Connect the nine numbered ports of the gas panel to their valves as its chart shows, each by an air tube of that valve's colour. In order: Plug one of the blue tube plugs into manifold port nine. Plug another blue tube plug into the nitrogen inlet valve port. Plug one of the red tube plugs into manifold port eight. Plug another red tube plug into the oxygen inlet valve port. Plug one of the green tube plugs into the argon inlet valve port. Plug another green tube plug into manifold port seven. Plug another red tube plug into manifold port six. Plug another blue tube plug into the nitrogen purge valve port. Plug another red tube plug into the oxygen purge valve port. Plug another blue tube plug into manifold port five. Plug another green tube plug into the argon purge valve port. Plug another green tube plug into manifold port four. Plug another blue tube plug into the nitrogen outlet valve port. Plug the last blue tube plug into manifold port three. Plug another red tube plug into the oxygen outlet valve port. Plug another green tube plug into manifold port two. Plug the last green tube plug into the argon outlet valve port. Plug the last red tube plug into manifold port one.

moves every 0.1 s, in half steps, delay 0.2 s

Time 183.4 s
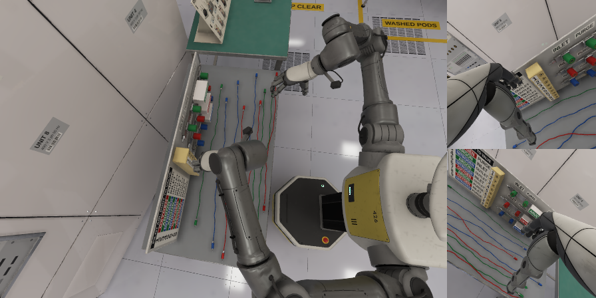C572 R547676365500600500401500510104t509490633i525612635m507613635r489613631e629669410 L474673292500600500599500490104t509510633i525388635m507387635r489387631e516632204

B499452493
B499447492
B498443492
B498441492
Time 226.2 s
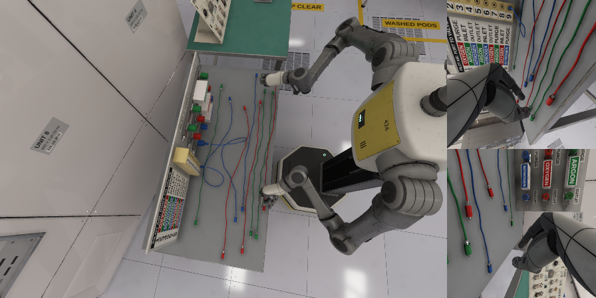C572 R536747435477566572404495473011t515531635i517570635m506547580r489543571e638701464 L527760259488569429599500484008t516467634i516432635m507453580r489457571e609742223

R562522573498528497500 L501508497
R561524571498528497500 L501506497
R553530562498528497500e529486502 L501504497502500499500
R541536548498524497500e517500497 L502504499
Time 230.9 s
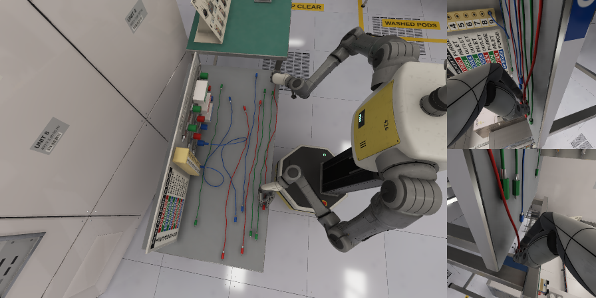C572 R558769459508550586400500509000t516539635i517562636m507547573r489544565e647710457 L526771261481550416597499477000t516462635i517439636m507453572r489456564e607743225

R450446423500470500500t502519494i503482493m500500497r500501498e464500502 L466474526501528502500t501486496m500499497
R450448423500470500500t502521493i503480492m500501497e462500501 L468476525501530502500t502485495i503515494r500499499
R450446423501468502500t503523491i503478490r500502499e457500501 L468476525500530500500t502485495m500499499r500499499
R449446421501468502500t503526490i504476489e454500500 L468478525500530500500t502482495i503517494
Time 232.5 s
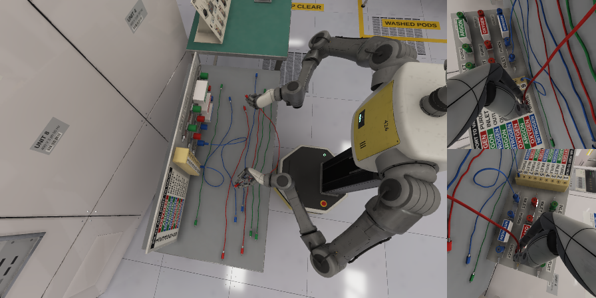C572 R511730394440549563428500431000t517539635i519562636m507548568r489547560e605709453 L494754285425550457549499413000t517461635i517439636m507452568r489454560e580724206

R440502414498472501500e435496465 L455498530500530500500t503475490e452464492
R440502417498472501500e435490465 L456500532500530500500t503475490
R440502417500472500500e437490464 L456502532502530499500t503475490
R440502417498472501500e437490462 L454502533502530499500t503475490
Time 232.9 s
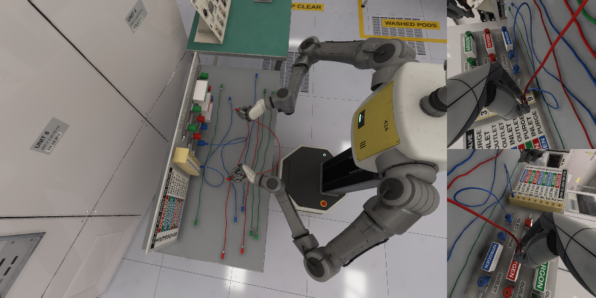C572 R496730373427549548445500416000t517539635i519562636m507548568r489547560e591709446 L484753294417550477527500404000t517461635i517439636m507452568r489454560e571718204

R441504416497472499500 L452504534502530499500t503475490
R440504417497472499500 L451504535500530500500t503475490
R437504421500472500500 L445506533500530500500t503475490
R434506427500474500500 L438508532502528499500t503475490
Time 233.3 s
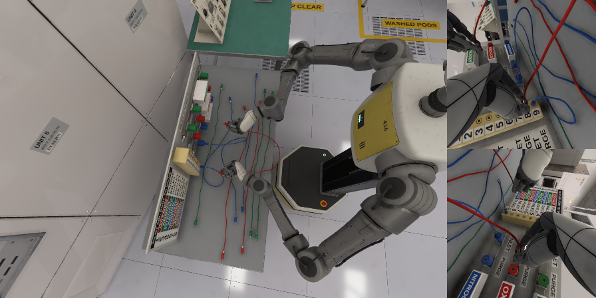C572 R484730357420549534461500408000t517539635i519562636m507548568r489547560e577707437 L475754301414550493508500400000t517461635i517439636m507452568r489454560e562712206

R428510453497478499500 L436510525502522499500t503475490
R426514478497482499500 L439510518500516500500t503475490
R437514498497488499500 L451508511500510500500t503475490
R457510508 L465506508t503475490
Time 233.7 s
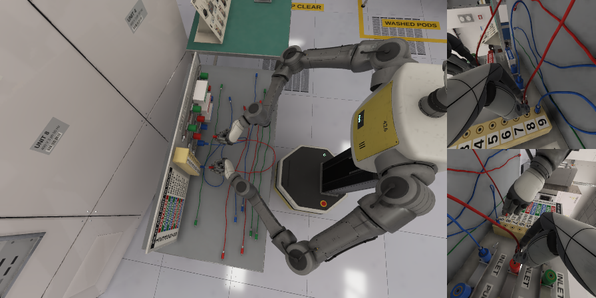C572 R469732341415549520478501402000t517539635i519562636m507548568r489547560e565703428 L462756308414550510489500401000t517461635i517439636m507452568r489454560e552708212

R478504510500496500500 L483502503t503478492i504523491
R494500506500498500500t506522492i502478491 Lt502485495i503516494m500500499
Rt506516495i500485494 Lt502488496i501514495
Rt506513496i497486495
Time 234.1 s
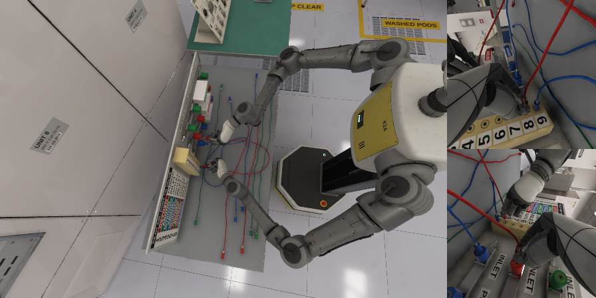C572 R459734341414550514484500401000t517539635i520562636m507548568r489547560e561700425 L453758310415550514484501401000t517461635i520438637m507452568r489454560e548707217

Rt506513496 Lt502487496
Rt506513496i501486495
R504500503t506513496 L504498503
R505500504t506513496
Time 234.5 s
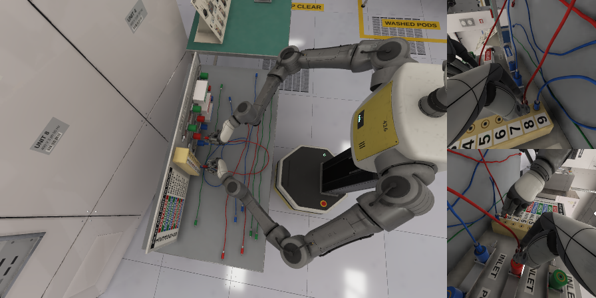C572 R459734341414550514484500401000t517539635i517563636m507548568r489547560e561700425 L453758309415550514485500401001t516462635i517438636m507452567r489454560e548707217

Rt506513496 L502498503
Rt506513496
Rt506513496
Rt506514496
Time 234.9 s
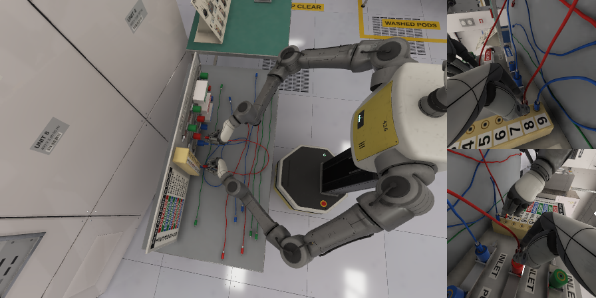C572 R459735341414550514484500401000t517539635i517563636m507548568r489547560e561701425 L453758310415550513485500401001t516462635i517438636m507452567r489454560e548708217

R500498500t506514496
R497498502t506514496 L499496503498502501500
R493498504t506514496 L493496504
R489498504t506514496 L489496504
R490498503t506514496 L490498503
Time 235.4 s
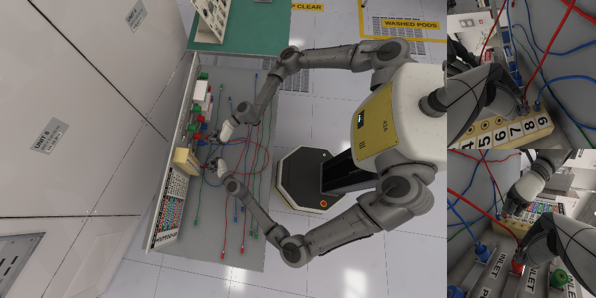C572 R458735342415550514484500401001t516539635i517562636m507548568r489547560e561700425 L453757310415550514484500401001t516462635i517438636m507452567r489454560e547707217

R492498502t506514496 L492496502
R493498504t506514496 L494496501
R493496504t506514496 L494496501
R495498503t506514496 L493498499
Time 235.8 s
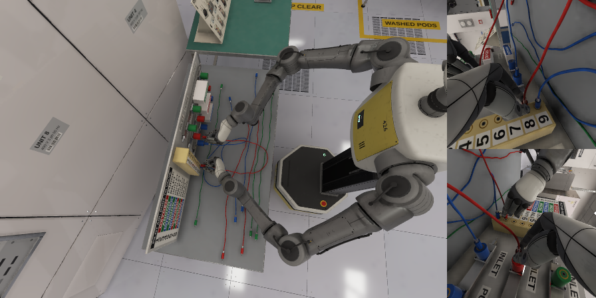C572 R456735342415550514484500401001t516539635i517562636m507548568r489547560e560700424 L450757311415550514484500401001t516462635i517438636m507452567r489454560e546707219

R493500504t506514496 L491498500t503484495i503516495m500500501
R492500507t506516495i503484495 L491498500t503482494i503518493
Rt506518494i503482494 Lt503480493i503521492
Rt506520493i503480492 L493500499t504477492i504523491
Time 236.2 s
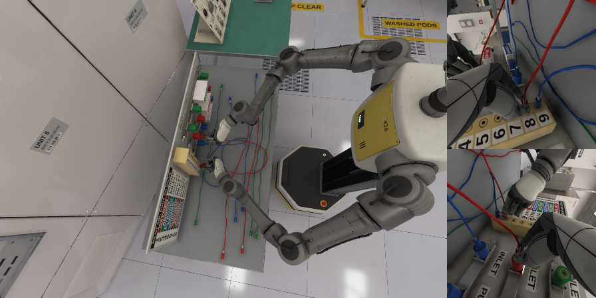C572 R455735342414550514484500401000t516539635i517562636m507548568r489547560e560699423 L450757311415550514483500401001t516462635i518438637m507452567r489454560e545706219

Rt507523492i504477491 Lt504475491i504524490
Rt507525491i505476490 Lt504474490i505525489
Rt507526490i503474488 Lt504475490i505526489
Rt507525490 Lt504475490
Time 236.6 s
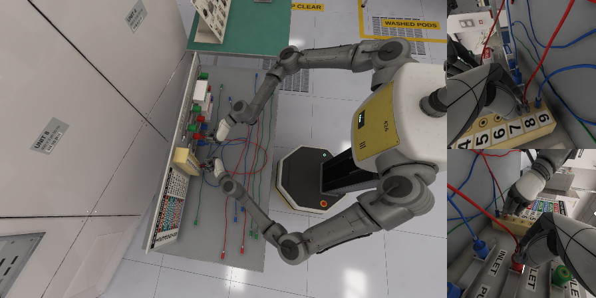C572 R454735343414550514484500401000t517539635i522562637m507548568r489547560e559699423 L449757311415550514483500401000t517461635i518438637m507452568r489454560e545706220

Rt507526490i505475489
Rt507528489i505473488 Lt504473489i505528488
Rt508536483i507466482 Lt505465484i507535482
Rt508537482i507465481 Lt506464483i508537481
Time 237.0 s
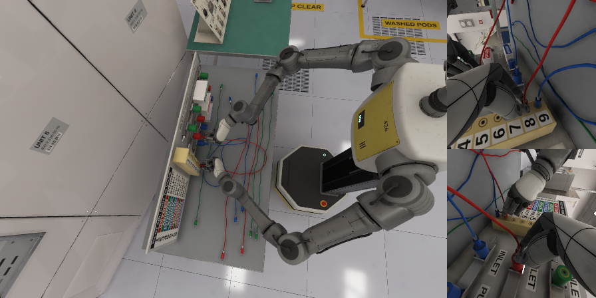C572 R454735343414550514484500401000t517539635i517562636m507548568r489547560e559699423 L449757311415550514483500401000t517461635i517439637m507452568r489454560e545706220

R496500505t508537482i507464481 L493500499t506464483i507537480
R494500506 L491500500t506464483
R491500508 L488498500t506464483
R486500508 L487500501t506464483
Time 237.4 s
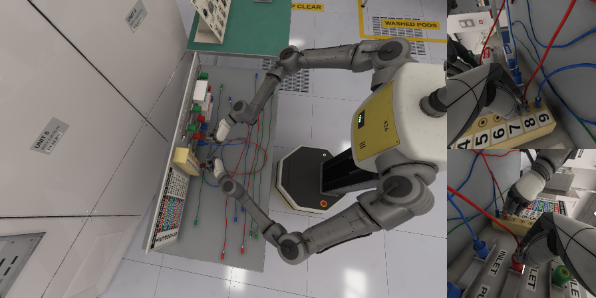C572 R454735343414550513484500401000t517540635i517562636m507548568r489547560e559699423 L449758311415550514483500401000t517461635i517439637m507452568r489454560e545706220

R484502509 L486500499t506464483
R483502510 L484500500t506464483
R483502510 Lt506464483
Rt505537482 L484502500t506464483
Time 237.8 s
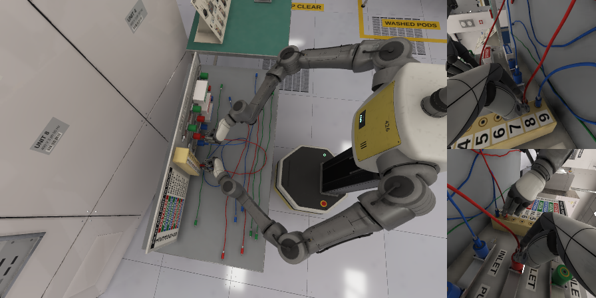C572 R454735343414550513485500401000t517540635i517562636m507548568r489547560e559699423 L449757311415550514483500401000t517461635i517439636m507452568r489454560e544706220

Rt505537482 Lt506464483
Rt505537482 Lt504464483
Rt505537482 Lt504464483
Rt505537482 Lt504464483
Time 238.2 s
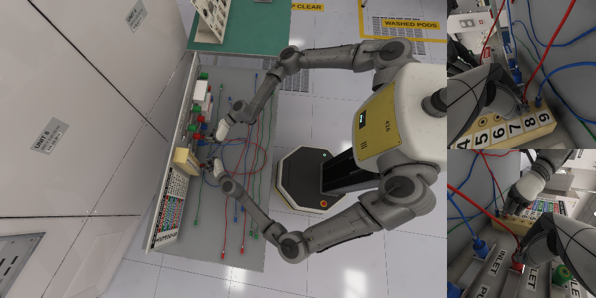C572 R454735343414550513485500401000t517540635i517562636m507548568r489547560e559699423 L449757311415550514483500401000t517461635i517439636m507452568r489454560e544706221

R485506511t505537482 L485506497t504464483
R485508511t505537482 L483508498t504464483
Rt505537482 L483506498t504464483
Rt505537482 L483502498t504464483
R487498510t505537482 L483496498t504464483
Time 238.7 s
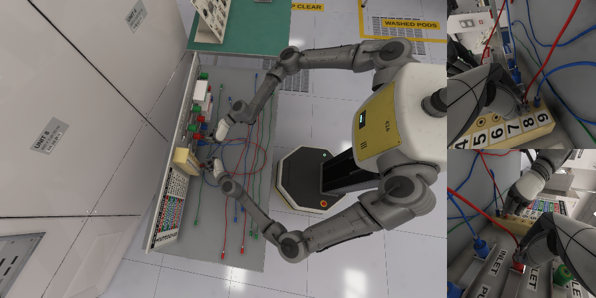C572 R453735343414550513485500401000t517540635i517562636m507548568r489547560e559699423 L448758311415550515483500401000t517461635i517439636m507452568r489454560e544707221

R487494510t505537482 L483492498t504464483
R489494509t505537482 L483492498t504464483
R491498508t505537482 L487498498t504464483
R491504509t505537482 L489504497t504464483
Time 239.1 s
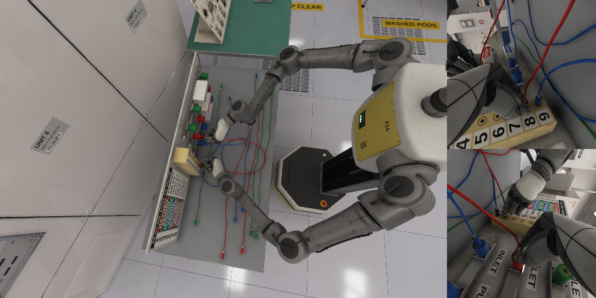C572 R453734343414550513485500401000t517540635i517562636m507548568r489547560e559698423 L448757311415550515483500401000t517461635i517439636m507452568r489454560e544706221

R491510509t505537482 L489508497t504464483
Rt505536482 L489508497t504464483
Rt505536482 Lt504464483
R491500509t504536482 L489500497t504464483
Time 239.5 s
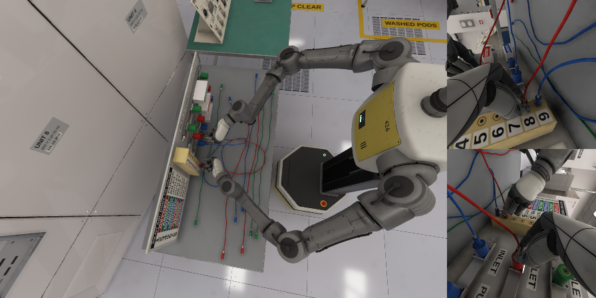C572 R453735343414550513485500401000t517540635i517562636m507548568r489547560e559699423 L448758311415550515483500401000t517461635i517439636m507452568r489454560e544706221

R491496508t504536482 L489496497t504464483
R491496508t504536483 L489496497t504465483
Rt504536482 Lt504464483
R491500509t504536482 L489498497t504465483
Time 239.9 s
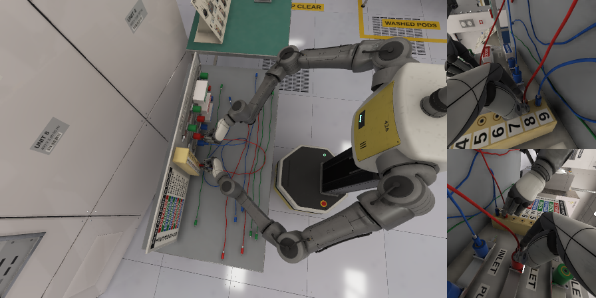C572 R453735343414550513485500401000t517540635i517562636m507548568r489547560e559698423 L448757311415550515483500401000t517461635i517439636m507452568r489454560e544706221

R491502509t504536482 L489500497t504465483
Rt504536483 L489502497t504465483
Rt504536483 Lt504465483
Rt504536482 Lt504465483
Rt504536482 Lt504465483
Rt504536482 Lt504465483
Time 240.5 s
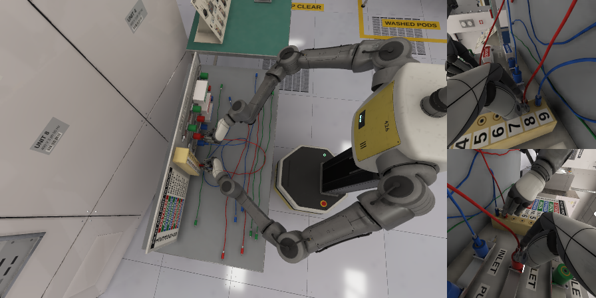C572 R453735343414550513485500401000t517540635i517562636m507548568r489547560e559698423 L448757311415550515483500401000t517460634i517438637m507452568r489454560e544706221

R489502509t504536483 L487500498t504465483
R485502511t504536483 L485500497t504465483
Rt504536482 Lt504465483
R487502510t504536482 L487502498t504465484
R493502508t505536482 L492500498t504465484
R499500507t505536482 L499500498t504465484
R503500505t504536482 L502500499t504465483
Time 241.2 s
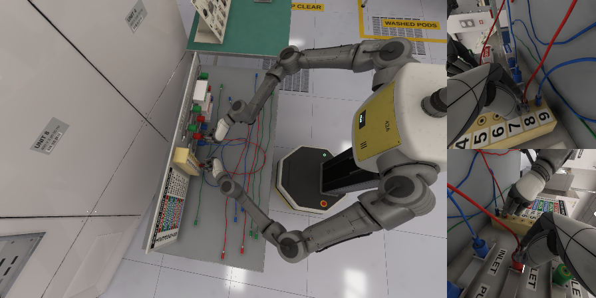C572 R453735343414550513485500401000t517540635i517562636m507548568r489547560e559698423 L448757311415550515483500401000t517460634i517438637m507451568r489454560e544706221

R506500503t504536482 L503500498t504465483
Rt504536482 L503500498t504464483
Rt504536482 L503500498t504465483
Rt504536482 Lt504464483
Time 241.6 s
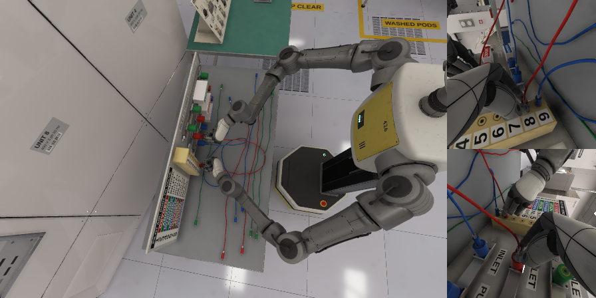C572 R453735343414550513484500401000t517540635i517562636m507548568r489547560e559699423 L448757311415550514483500401000t517461634i517439637m507451568r489454560e544706220

Rt504536482 Lt504465483
R503498501500500500500t504536482 L503496501500500500500t504465483
Rt504536482 Lt504465483
Rt504536482 Lt504464483
Rt504536482 Lt504464483
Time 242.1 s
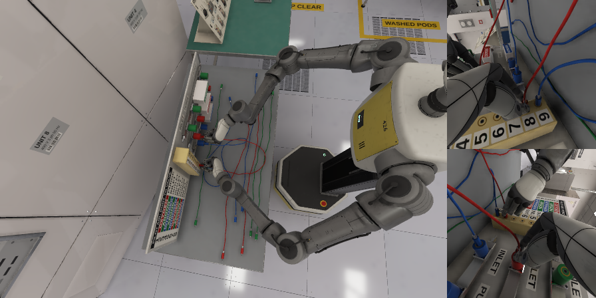C572 R453735343414550513485500401000t517540635i517562636m507548568r489547560e559699423 L448757311415550514483500401000t517461635i517439636m507452568r489454560e544706220

Rt504530487i506470486 Lt503471487i506531485
R504498503t501512496i502488496 L504498500t501488496i502512496
R505500504500502500500t500499500i501500500 L503500498t500501500i500499500
Ri500501500
Rt500499500 Lt500501500
Rt500499500i500499499 Lt500501500i500501500
Rt500498500i500500499 Lt500503500i500499499
